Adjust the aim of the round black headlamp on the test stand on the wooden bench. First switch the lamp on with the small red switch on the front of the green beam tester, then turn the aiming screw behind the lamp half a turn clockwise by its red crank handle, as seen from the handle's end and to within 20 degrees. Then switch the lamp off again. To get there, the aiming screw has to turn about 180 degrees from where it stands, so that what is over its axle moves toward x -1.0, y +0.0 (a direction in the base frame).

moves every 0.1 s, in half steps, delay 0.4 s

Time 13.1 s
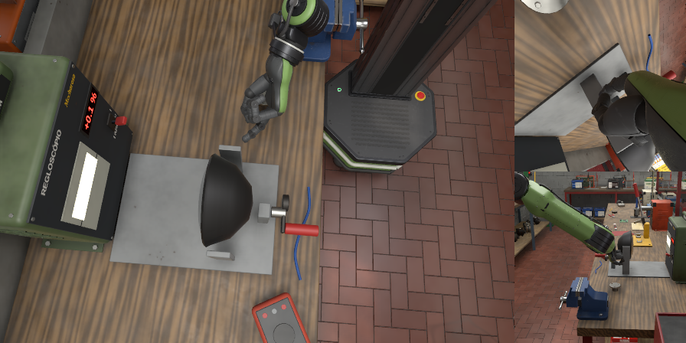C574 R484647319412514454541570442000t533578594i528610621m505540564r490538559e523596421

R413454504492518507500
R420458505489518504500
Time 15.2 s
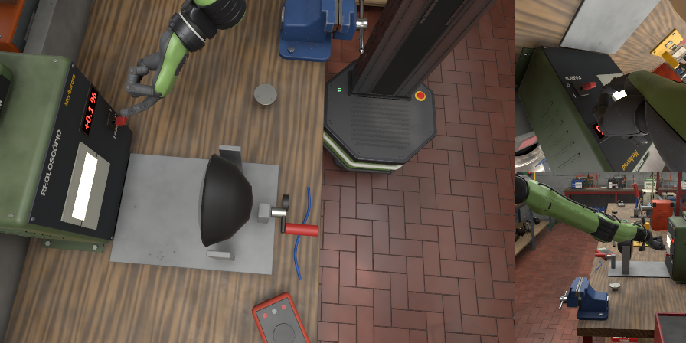C574 R435629327400506496507555417000t533578594i528610621m505540564r490538559e518589408

R508526499498504494500i501500500
R514512499502496499500
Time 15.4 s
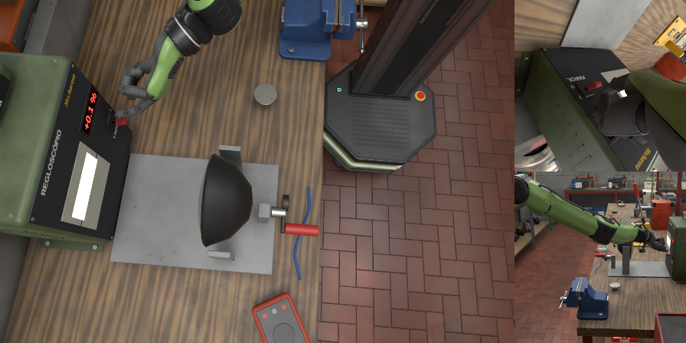C574 R433632328401511502503551414000t533578594i528610621m505540564r490538559e519592405

R523504498506488504500
R531496497509482507500
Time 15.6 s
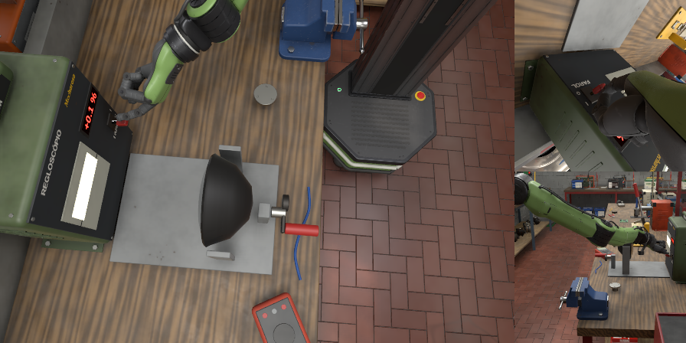C574 R433637328401515507501548412000t533578594i528610621m505540564r490538559e521595402

R542494497514478508500
R556492495516476509500
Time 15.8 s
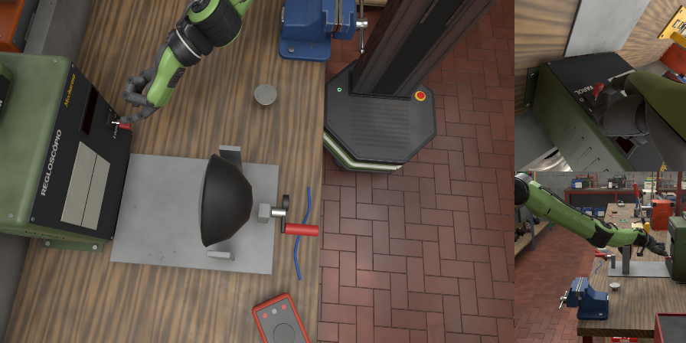C574 R434639328402517508501548412000t533578594i528610621m505540564r490538559e522597401

R571494496521474509500
R580492496523474510500
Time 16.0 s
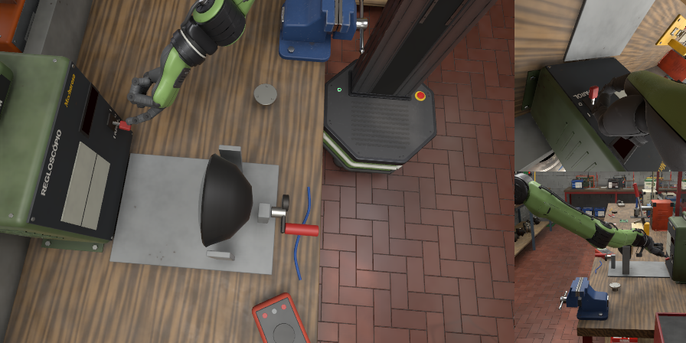C574 R436639328401515503505550413000t533578594i529610621m505540564r490538559e522596403

R584490499525476509500
R574492501520482507500
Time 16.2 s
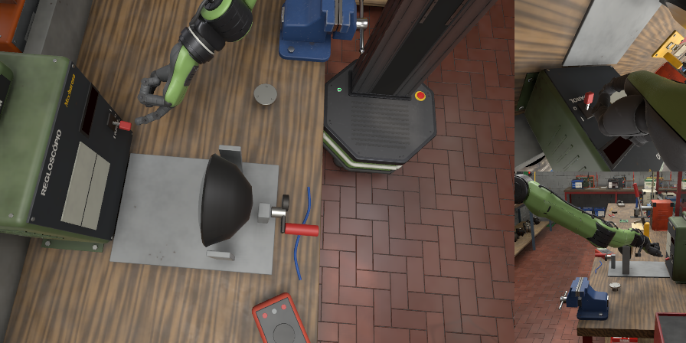C574 R441638327401512496510554417000t533578594i529610621m505540564r490538559e521595407

R557494503515488505500
R531498503508494503500
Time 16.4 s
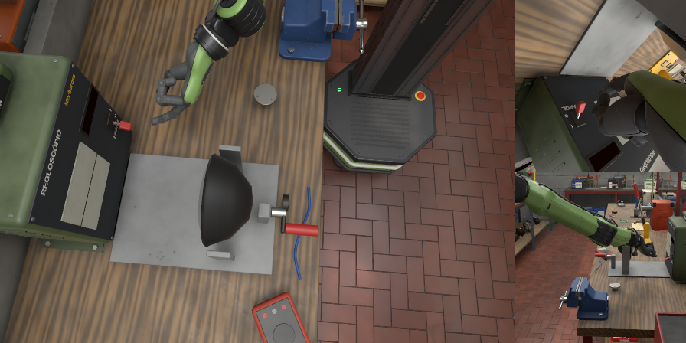C574 R449637326401510487516561423000t533578594i529610621m505540564r490538559e519592411

hold
hold
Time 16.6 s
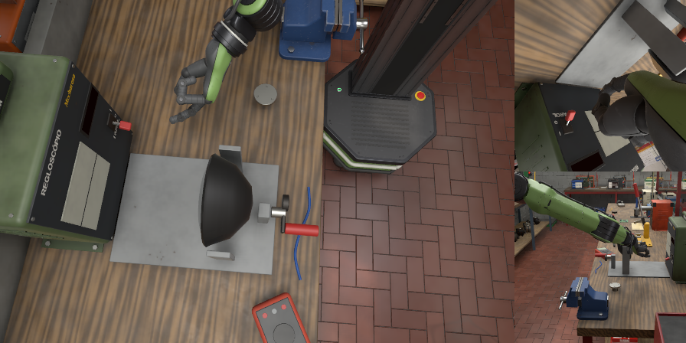C574 R457636326402508480520568430000t533578594i529610621m505540564r490538559e518588415

R500500500500500500500
hold
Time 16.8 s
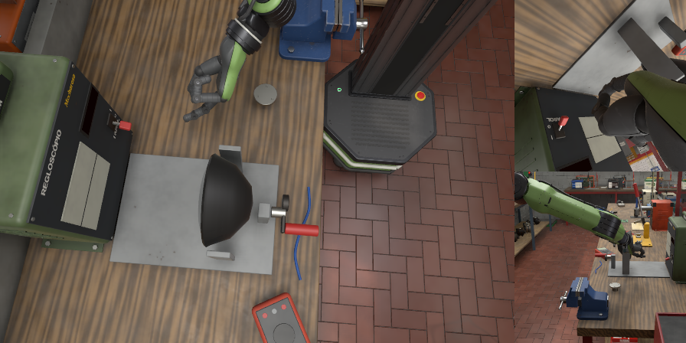C574 R462636326403507476521571433000t533578594i529610621m505540564r490538559e516584417

Rt500494508i499500501m500499504r500499501
Rt497473524i496499502m500500523r500496514
Rt490436532i494497503m499526553r499509545
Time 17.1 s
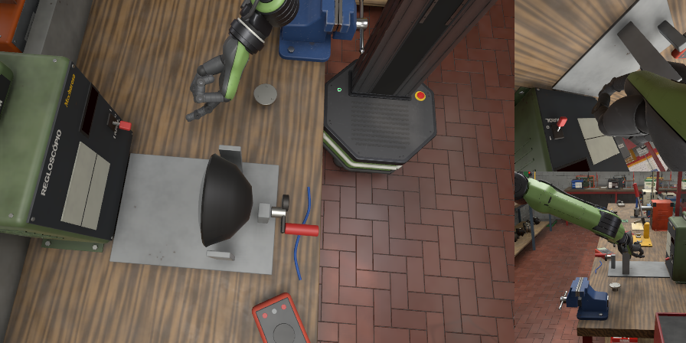C574 R463636326403507476521572434000t533578594i529610621m505540564r490538559e516584417

Rt487426521i494496502m499559554r498547560
Rt486442504m499557533r498565545
Rt491467495m500535507r499552516
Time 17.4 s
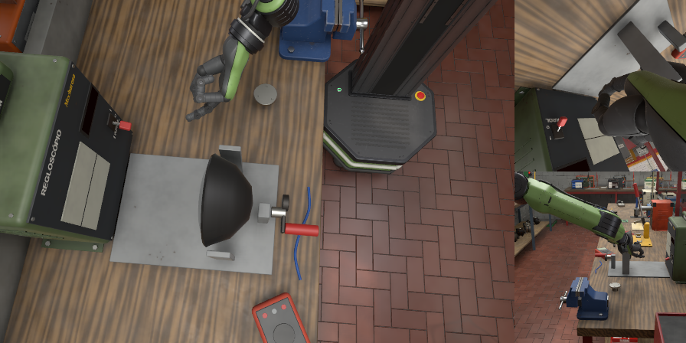C574 R463636326403507476521572434000t533577596i529610621m505540565r490538559e516584417

Rm500518500
Rr500513497
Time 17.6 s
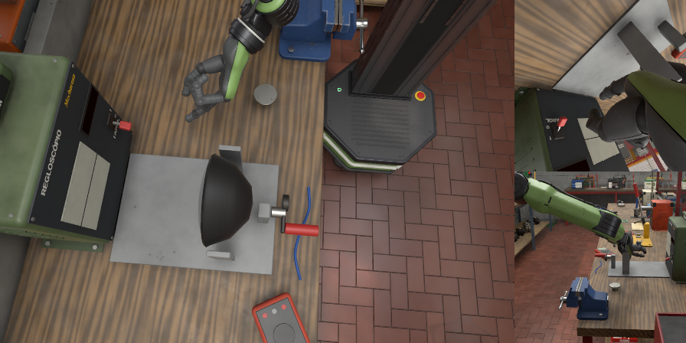C574 R463636326403507476521572434011t530550620i525609623m505541593r490534579e516584417

hold
hold
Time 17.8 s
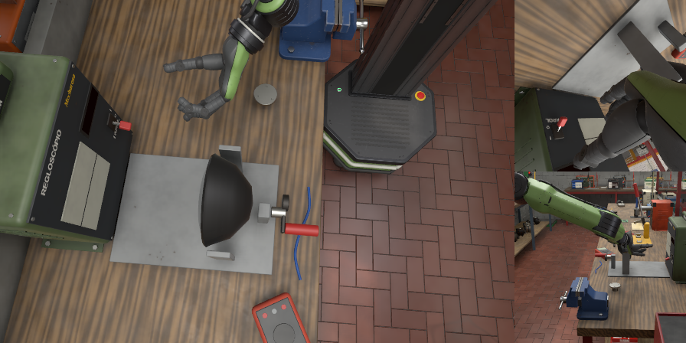C574 R463636326403507476521572434079t520503627i522605625m504589626r488577623e516584417

hold
hold
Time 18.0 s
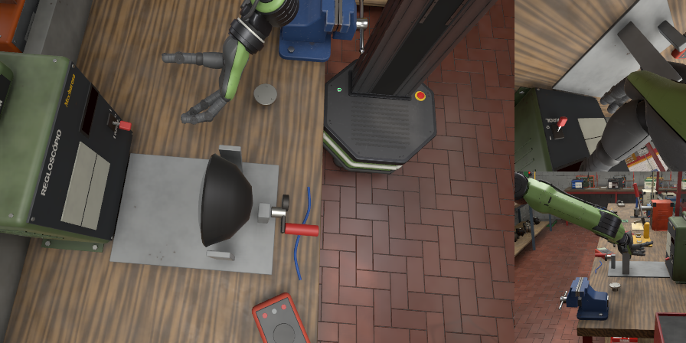C574 R463636326403507476521572434096t516490624i521604625m504601625r488598623e516584417

hold
hold
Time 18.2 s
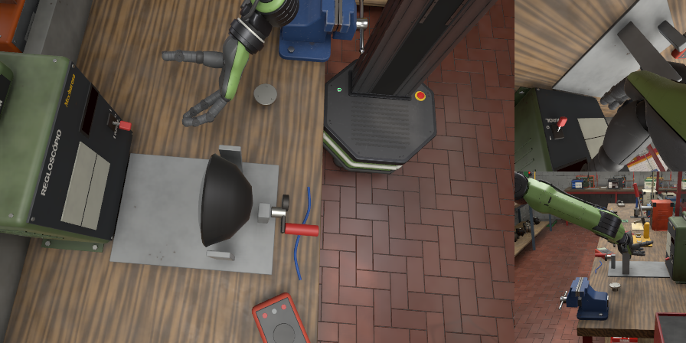C574 R463636326403507476522572434096t516488623i521604625m504606626r488605622e516584417

hold
hold
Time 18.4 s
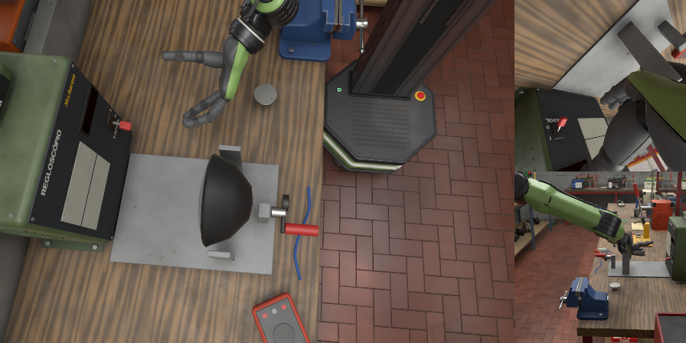C574 R463636326403507476522572434096t516488623i521604625m504607626r488606621e516584417

hold
hold
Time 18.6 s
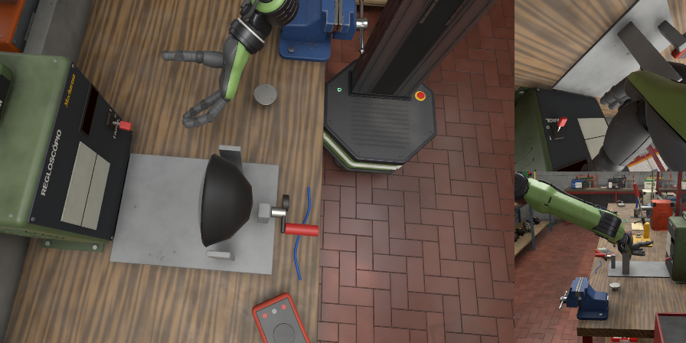C574 R463636326403507476521572434096t516488623i521604625m504607626r488606621e516584417

hold
hold
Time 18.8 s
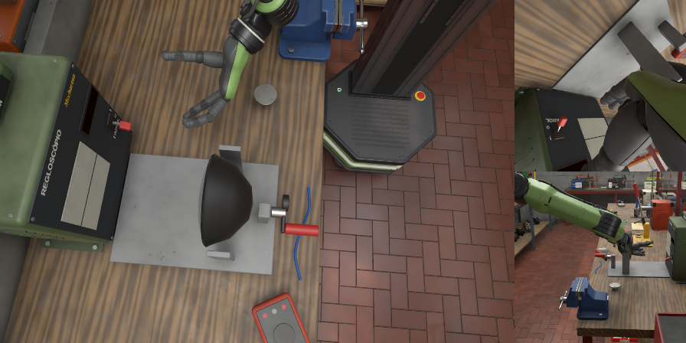C574 R463636326403507476521572434096t516488623i521604625m504607626r488606621e516584417

hold
hold
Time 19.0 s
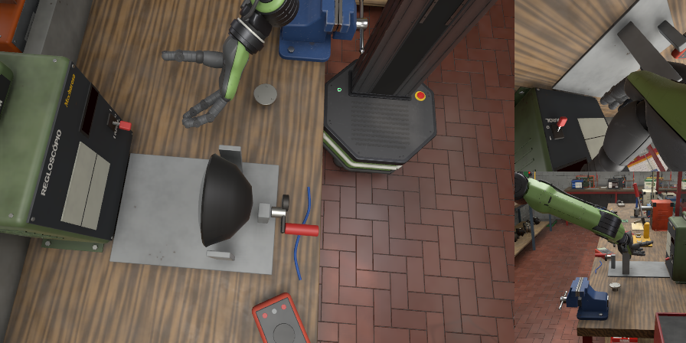C574 R463636326403507476521572434096t516488623i521604625m504607626r488606621e516584417

done
